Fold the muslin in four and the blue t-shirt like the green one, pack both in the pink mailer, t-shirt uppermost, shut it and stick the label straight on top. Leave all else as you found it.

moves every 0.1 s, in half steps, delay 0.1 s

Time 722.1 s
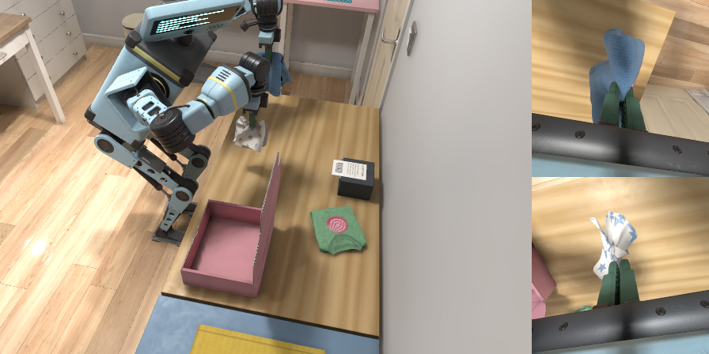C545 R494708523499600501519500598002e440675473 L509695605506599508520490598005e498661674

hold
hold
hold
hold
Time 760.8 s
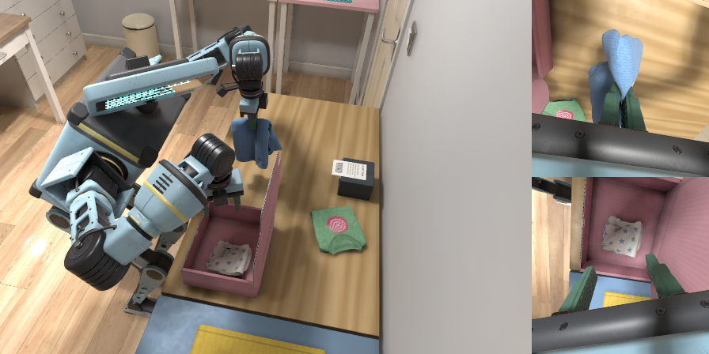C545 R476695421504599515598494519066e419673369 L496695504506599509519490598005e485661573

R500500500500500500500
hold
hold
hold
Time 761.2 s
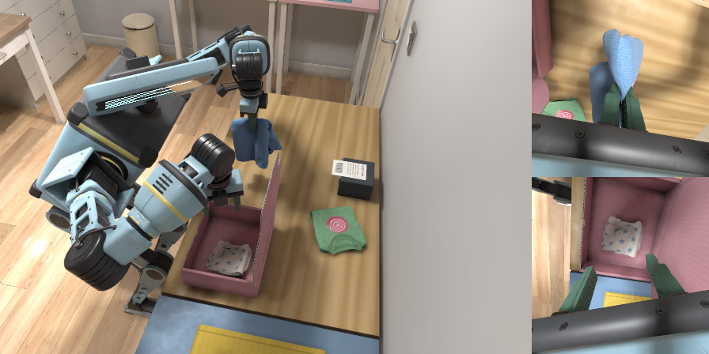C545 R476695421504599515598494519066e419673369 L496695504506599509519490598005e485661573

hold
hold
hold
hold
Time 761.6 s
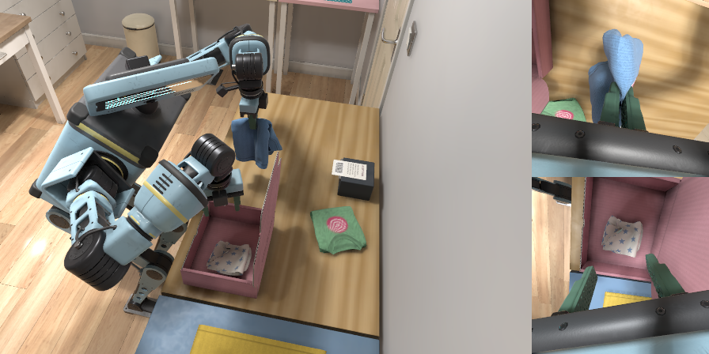C545 R476695421504599515598494519066e419673369 L496695504506599509519490598005e485661573

hold
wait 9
B500497500
B499492500
B499487499
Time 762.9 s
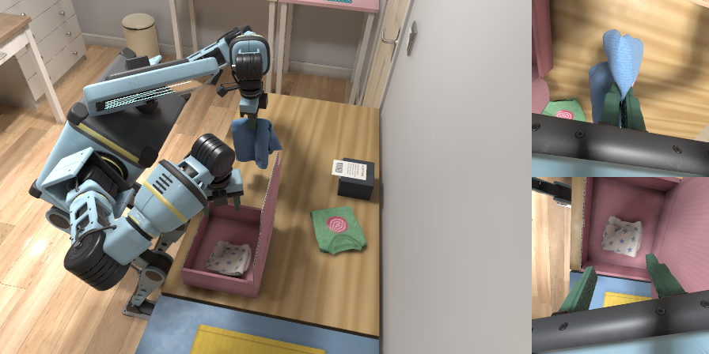C545 R476695420504599514598494519066e419673369 L496695504506599508519491598005e485661572

B499483499
B499480499
B498476499
B498473499
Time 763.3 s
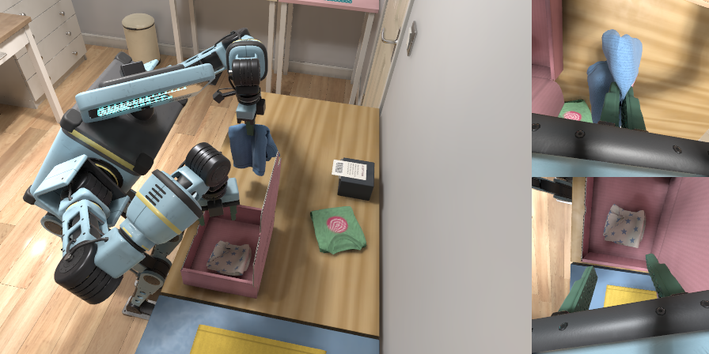C545 R473695412504599514598494519066e417673362 L494695496506599508519490598005e483661565

B497470499
B497467498
B497465498
B498464498
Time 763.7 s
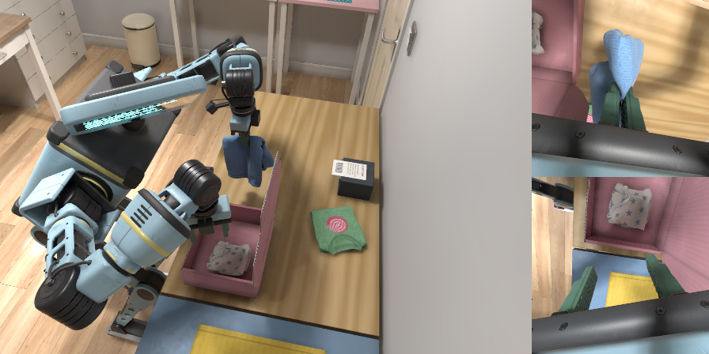C545 R469695399504599514598494518066e413673349 L490695482506599508520490598005e480661552

B497463499
B497463499
B497463498
B497464498
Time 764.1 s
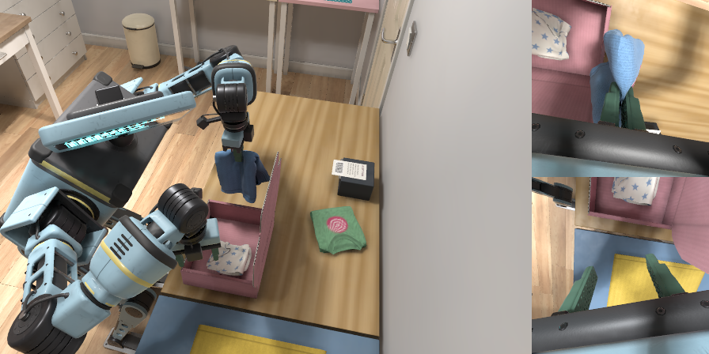C545 R464695382504599515598494518066e408673333 L486695465506599509520490597005e476661536

B497465498
B498467499
B498469499
B498472499
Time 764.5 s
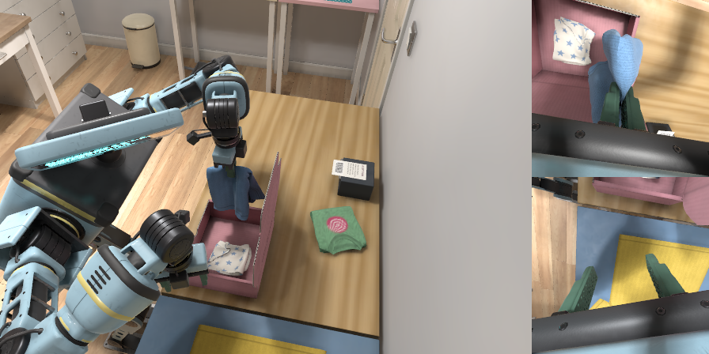C545 R460695367504599515598494517066e403673318 L481695450506599509521490597005e472661521

B498475498
B498479499
B499483499
B499487500
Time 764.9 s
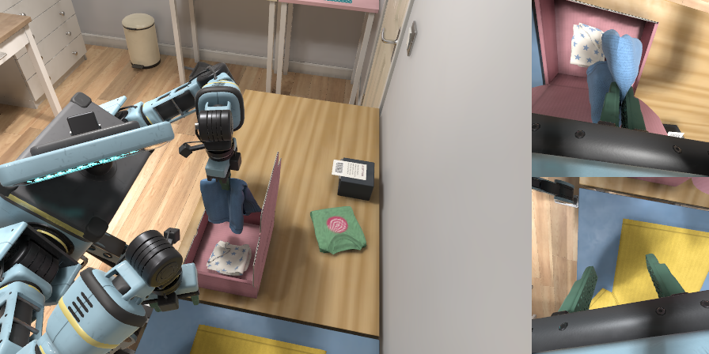C545 R456695357504599515598494517066e399673307 L478695440506599509521490597005e469661509

B499492500
B500496500
hold
hold
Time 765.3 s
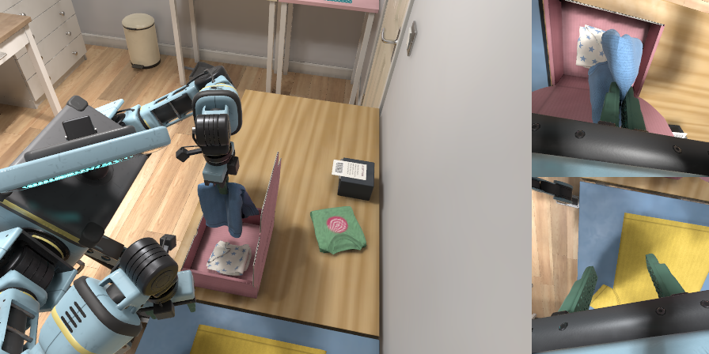C545 R456695354504599515598494517066e398673303 L478695437507599509521490597005e468661505

hold
hold
hold
hold
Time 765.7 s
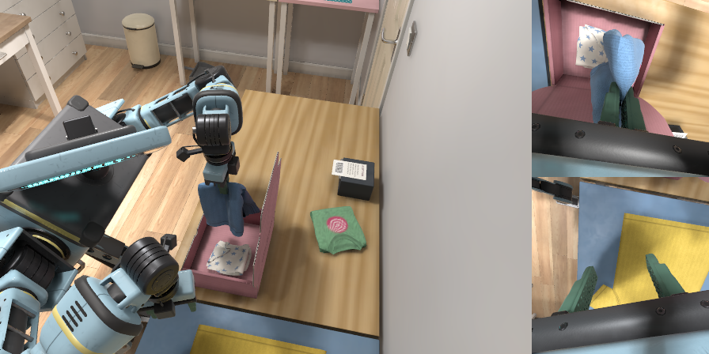C545 R456695354504599515598494517066e398673303 L478695437506599508521490597005e468661505

hold
hold
hold
hold
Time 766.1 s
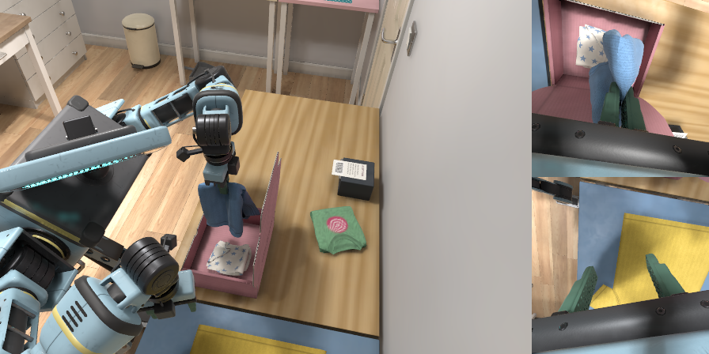C545 R456695354504599515598494517066e398673303 L478695437506599508521490597005e468661505

hold
hold
hold
hold
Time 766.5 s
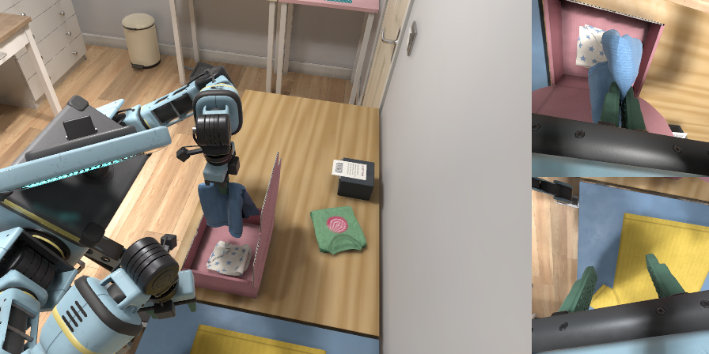C545 R456695354504599515598494517066e398673303 L478695437506599508521490597005e468661505

hold
hold
hold
hold
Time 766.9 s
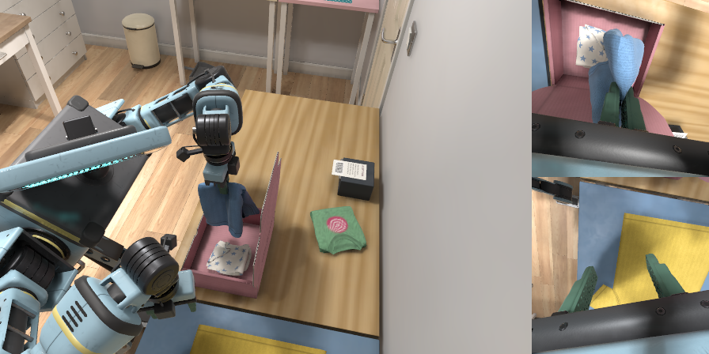C545 R456695354504599515598494517066e398673303 L478695437506599508521490597005e468661505

hold
hold
hold
hold
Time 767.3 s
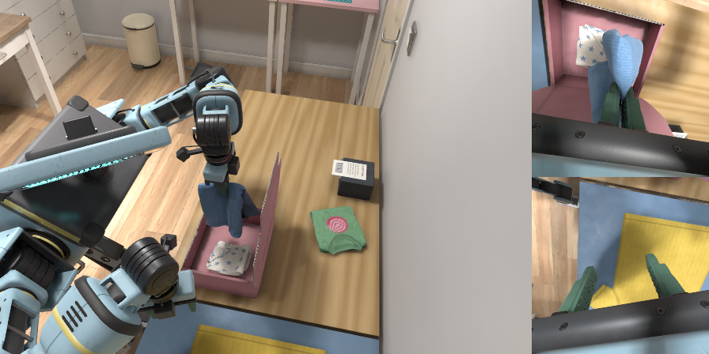C545 R456695354504599515598494517066e398673303 L478695437506599508521490597005e468661505

hold
hold
hold
hold
hold
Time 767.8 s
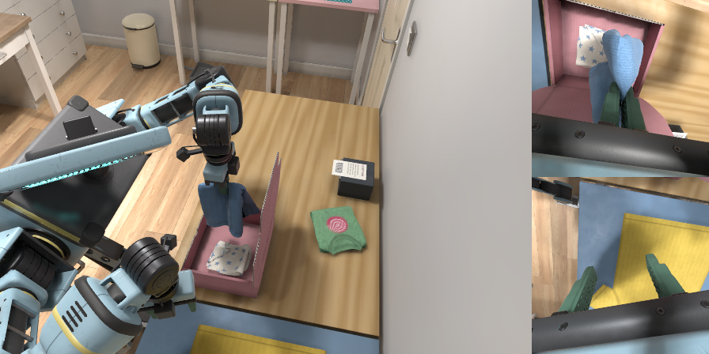C545 R456695354504599515598494517066e398673303 L478695437506599508521490597005e468661505

hold
hold
hold
L508514501501498504500
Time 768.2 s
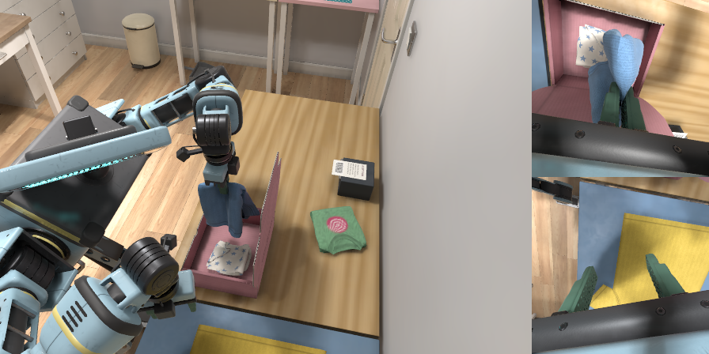C545 R456695354504599515598494517066e398673303 L478695437506599508521490597005e468661505

L514530502502498510500
L511544506
L506552511496500503500
L503554516494500501500
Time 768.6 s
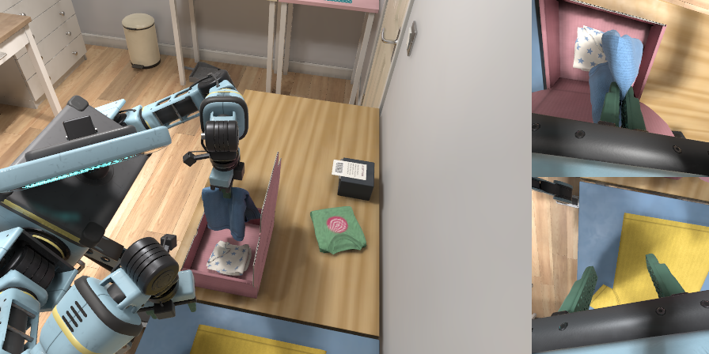C545 R456696354504599515598494517066e398673303 L480701437502600509521491597005e470665506

L505552519
L506548525
L507542529504500499500e501516530
L507536531510498498500
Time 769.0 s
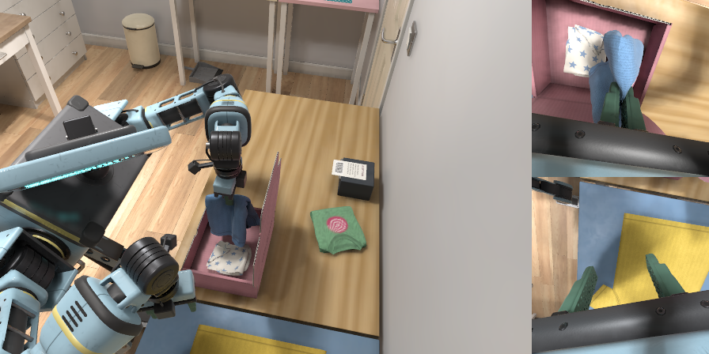C545 R456695354504599515598494517066e398673303 L481713442501600507521493598005e472672513

L507532531516498497500
L506528521519500495500
L502522512521500494500e499486480
L501512506516500497500e497482480
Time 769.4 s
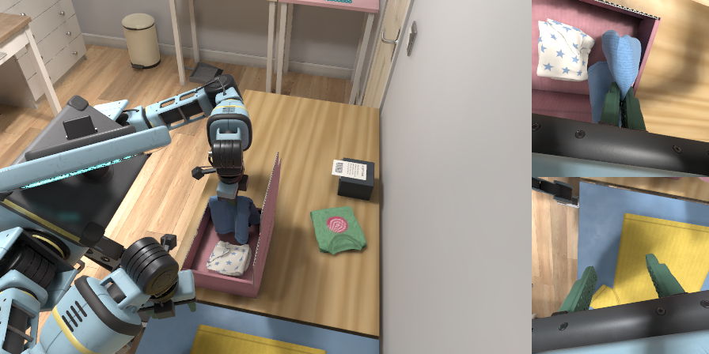C545 R456695354504599514598494517066e398673303 L482720448504598517520483596005e472673514

hold
L500500500500500500500
hold
hold
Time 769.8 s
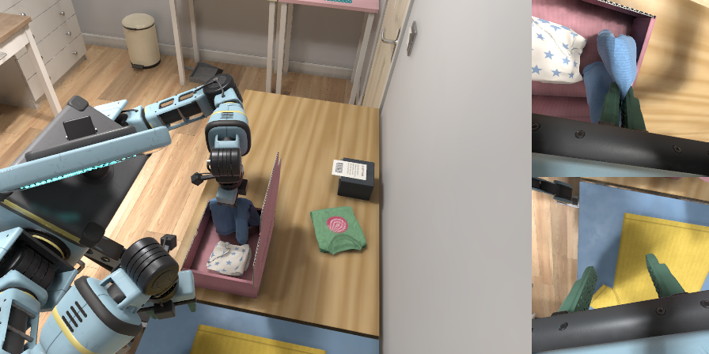C545 R456695354504599515598494517066e398673303 L482722449505597524520476595005e472671512

hold
hold
hold
hold
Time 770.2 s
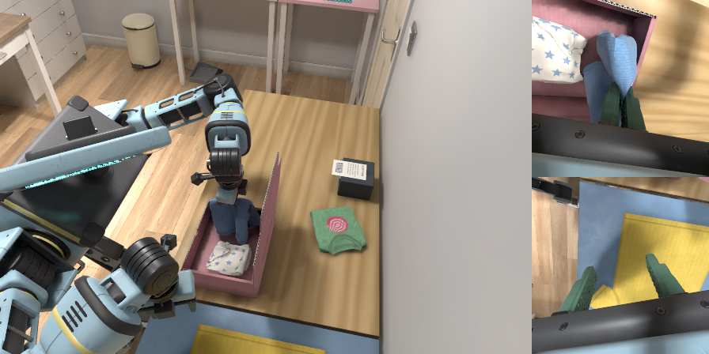C545 R456695354504599515598494517066e398673303 L482722448505597523520476595005e472671512

hold
hold
hold
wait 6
L502504514504500499500
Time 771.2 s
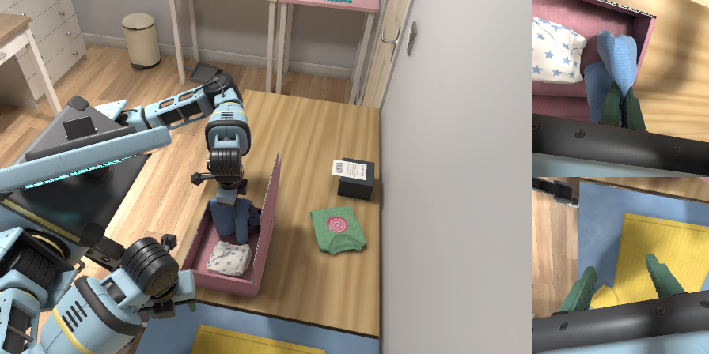C545 R456695354504599515598494517066e398673303 L482722448505597523520476595005e472671512

L506510525506500499500
L506516523508500499500
L502518514508500499500
L500518500510500496500e501496484
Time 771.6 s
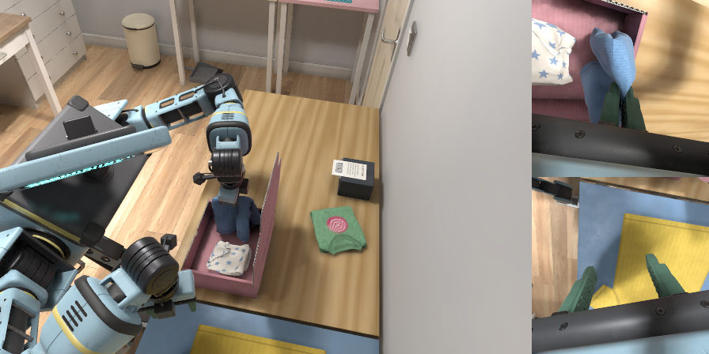C545 R456695354504599514598494517066e398673303 L483724453505596528520472594005e472672514

L498516486511500496500e499484470
L493516469510500498500e498478450
L490518455510500498500e501490437
L489520447508500499500e503500433
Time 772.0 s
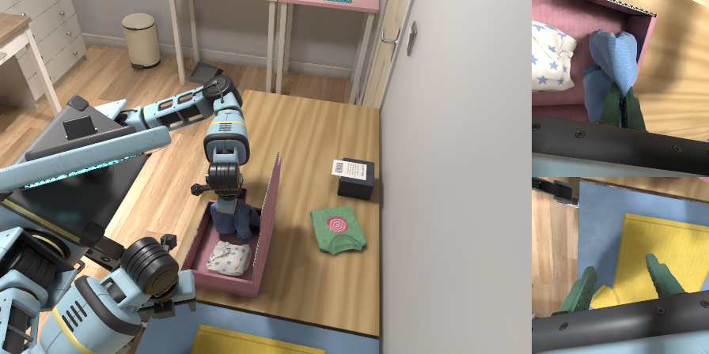C545 R456695354504599514598494517066e398673303 L482728448507593535519464591005e472670507

L488526443506500499500
L488530443
L488532441502500498500
L488536441502500498500
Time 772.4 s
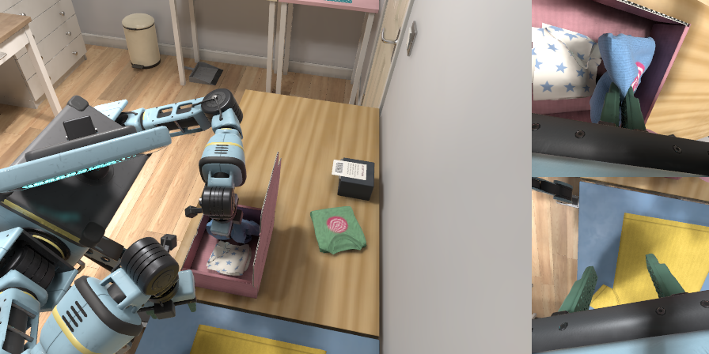C545 R456695354504599514598494517066e398673303 L480734436508592539519460590005e473671492

L488538441502500500500
L489536445502500500500
L489534449
L490532453
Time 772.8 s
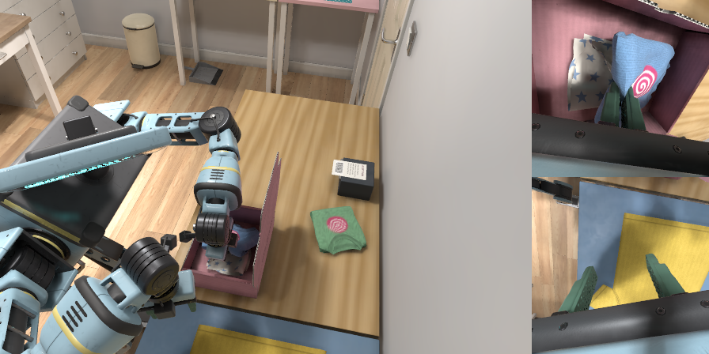C545 R456695354504599514598494517066e398673303 L477742424508591541518459589005e472677478

L491528459
L492522467
L494516475
L498508486
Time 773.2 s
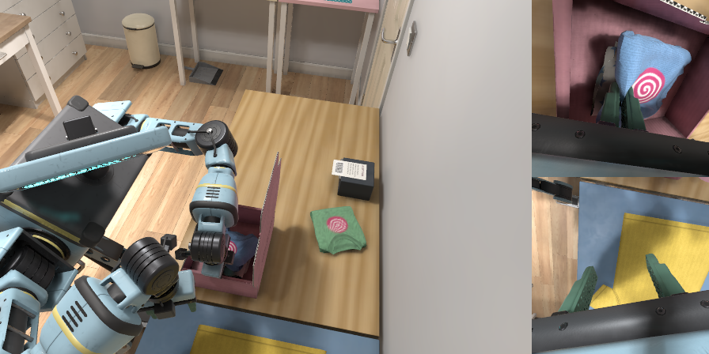C545 R456695354504599514598494517066e398673303 L475748415508591541518459589005e470681469

L499502496
hold
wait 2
L500500500502500500500
hold
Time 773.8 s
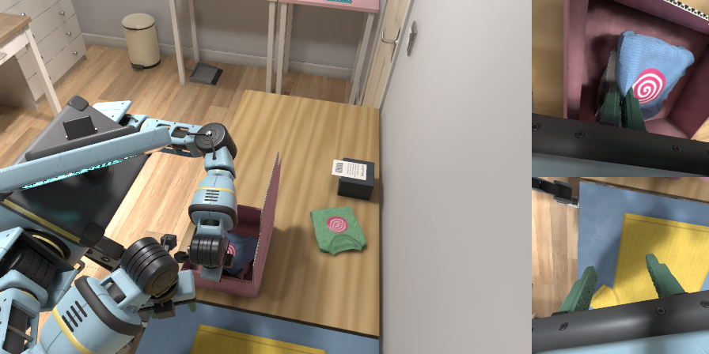C545 R456695354504599515598494517066e398673303 L475748414509591540518459589005e470682467

hold
L500500500500500500521
L500498500
L499490496498500500500
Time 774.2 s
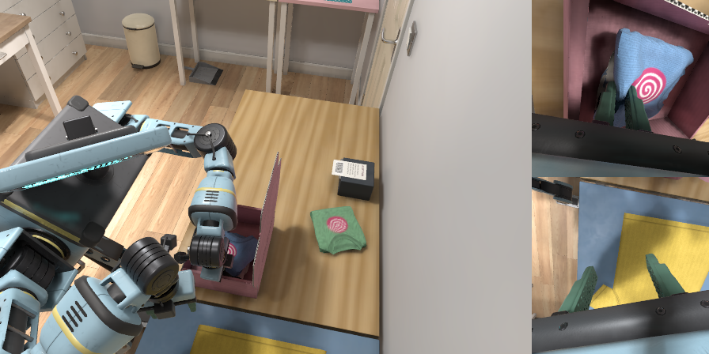C545 R456695354504599515598494517066e398673303 L475748414509591541518458589021e469682467

L499480492494500501500e498486502
L498472490492500501500e497478507
L496466489489500504500
L496460490485500505500
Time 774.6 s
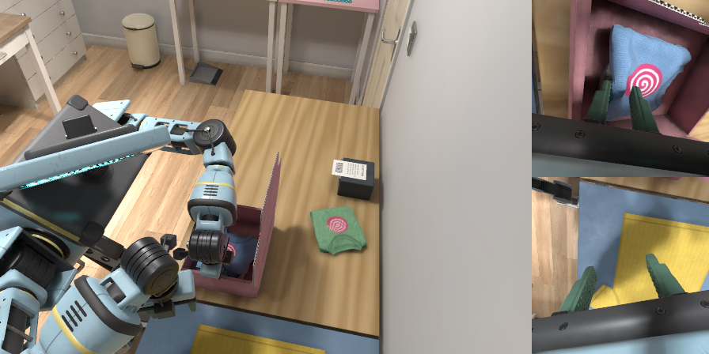C545 R456695354504599515598494517066e398673303 L474743412508593537519462591026e469679467

L499450496480500503500
L501444504478500504500
L502444510481500505500
L501464508
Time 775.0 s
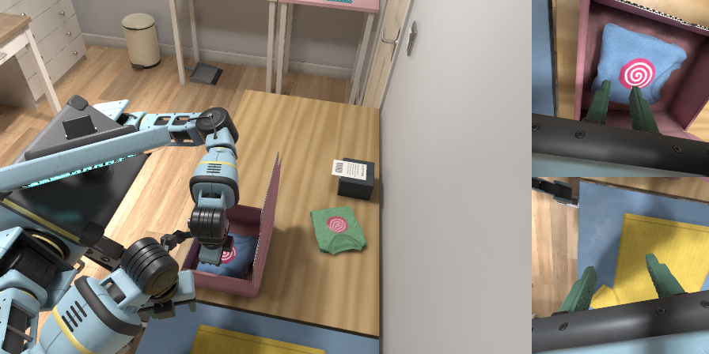C545 R456695354504599515598494517066e398673303 L474732412505597522520477595026e470675475

L500490502496500501500
L500500500
hold
L500496502500500500507
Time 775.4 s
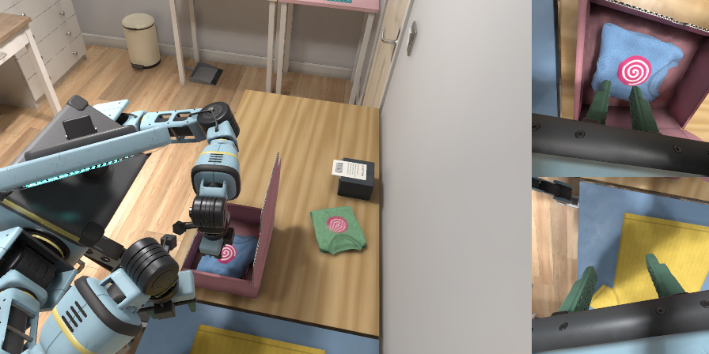C545 R456695354504599515598494517066e398673303 L475729413504598519520480596026e471673479

L498478514496494501500
L497460531492486501500
L497450541490482500500
L497450541490482500500
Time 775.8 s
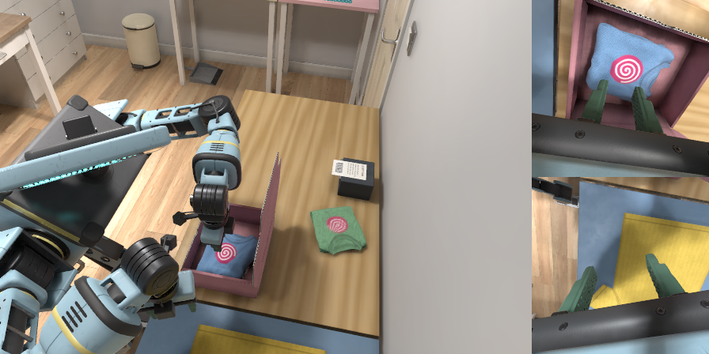C545 R456695354504599515598494517066e398673303 L474723417503599515513484598033e471671484

L497450541488482500500e494470560
L499452543488480500500
L502456546488476502500
L504460548490474504500
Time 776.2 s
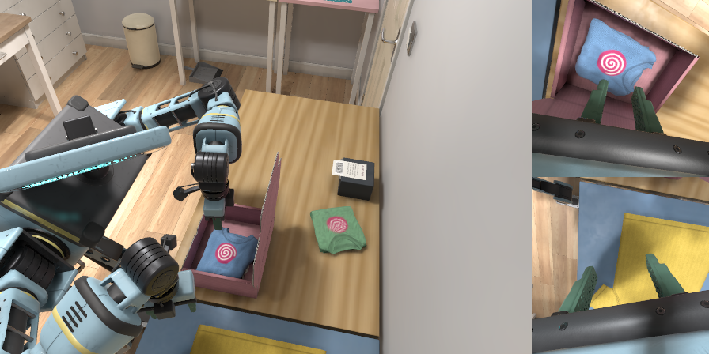C545 R456695354504599515598494517066e398673303 L474712427501600506498494600033e471665497

L506464550490472504500
L507464552490470504500
L509464555492466503500
L510466557492466503500
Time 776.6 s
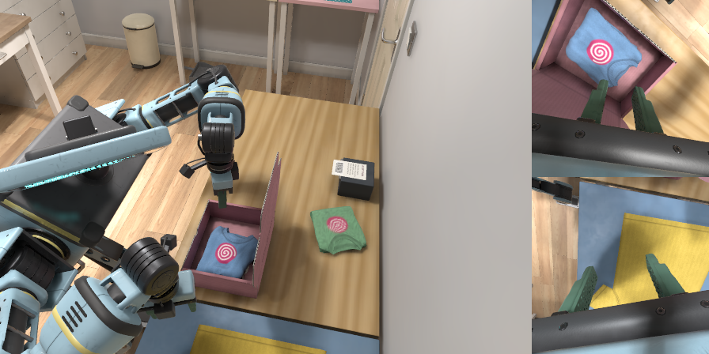C545 R456695354504599515598494517066e398673303 L475704438498600499476501597033e469664511

L512470559490466504500e479494566
L514472558490464504500
L516474556490464504500
L515476554489464506500
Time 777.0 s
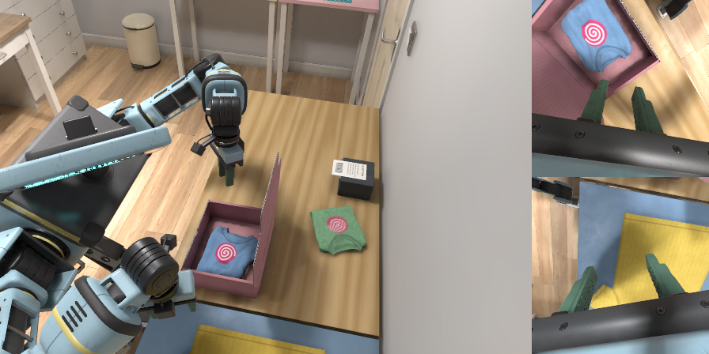C545 R456695354504599515598494517066e398673303 L478698451497600491451506587033e465663526

L515480552489466506500
L515484550491466508500
L514486548491468510500
L516486544491470510500
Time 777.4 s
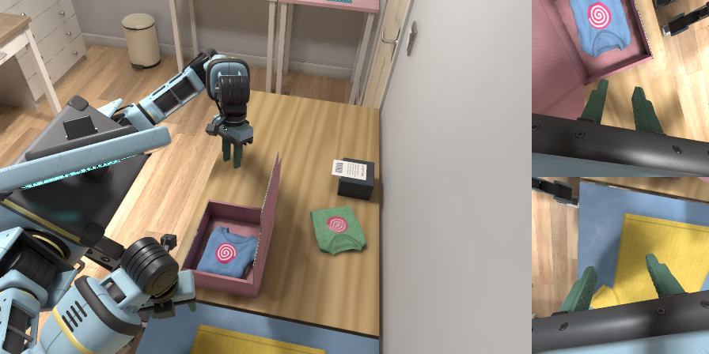C545 R456695354504599515598494517066e398673303 L481694462495598482429509570033e460665538

L515486540491472510500e489522532
L515488538491474510500
L514492534493474507500
L514492532493476507500
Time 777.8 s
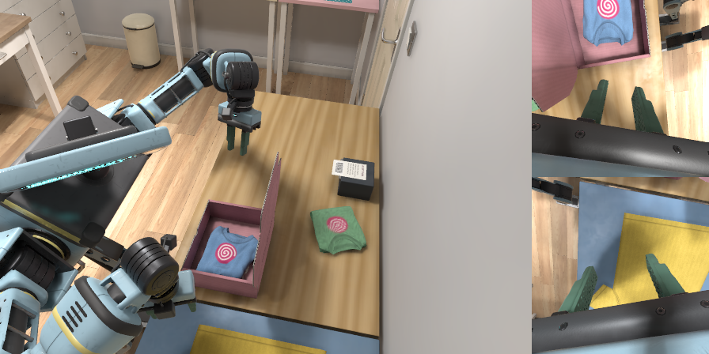C545 R456695354504599515598494517066e398673303 L485691471493596475416508553033e457669546

L513494528493478507500
L513496526495480507500
L512496524495480507500
L512496522495482505500
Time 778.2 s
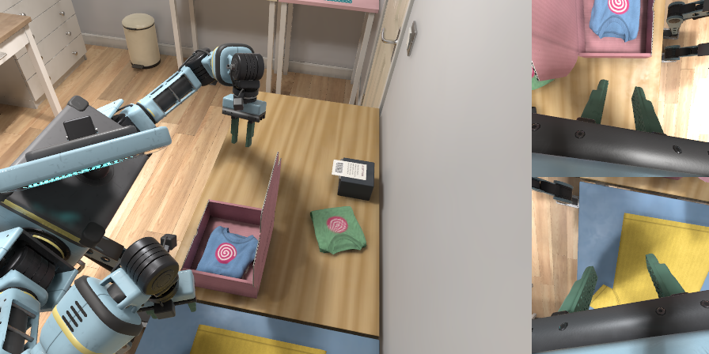C545 R456695354504599515598494517066e398673303 L487690477493595469408505538033e454672551

L507498515496490503500
hold
hold
hold
R516498509504504501497 L511500494498498500497
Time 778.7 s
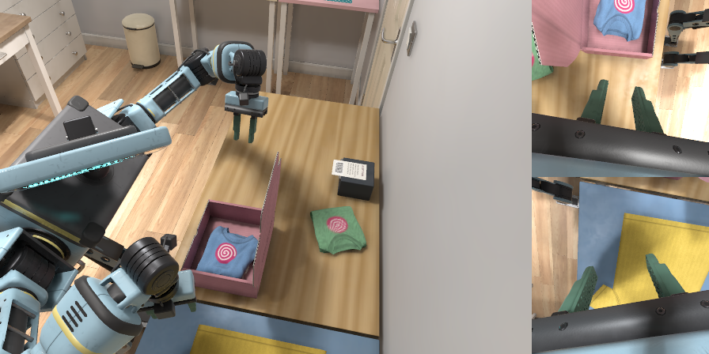C545 R456695354504599515598494517066e398673303 L489689480493594466405504531033e453673553

R534494519510508500500 L523500490494498503500
R549492528516512501497 L533502488492496503500
R559492537519514503500 L540502485490496504500
R572488543523518502497 L547500480487494506500
